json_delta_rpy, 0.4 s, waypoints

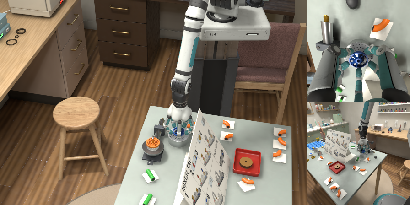R 497 -205 65, 0 0 -100, 85 52 0, 54, tips 0 -35 147, 34 -11 147, 21 28 147, -21 29 147, -34 -11 147. Base. Camera 1908 -345 1419, -76 2 -65, 2 100 0

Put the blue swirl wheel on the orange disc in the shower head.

{"arm": {"position": {"x": 0.0, "y": -0.3, "z": -1.9}, "rotation": {"roll": -0.1, "pitch": -0.1, "yaw": 1.0}, "grip": 0.21, "thumb": {"thumb_x": 0.0, "thumb_y": 3.5, "thumb_z": 0.1}, "index": {"index_x": -7.5, "index_y": 1.4, "index_z": 0.0}, "middle": {"middle_x": -4.4, "middle_y": -5.9, "middle_z": 0.0}, "ring": {"ring_x": 3.7, "ring_y": -5.0, "ring_z": 0.0}, "little": {"little_x": 7.4, "little_y": 1.8, "little_z": 0.0}}, "base": {"forward": -0.2, "left": 0.0, "turn_left": 0.0}}
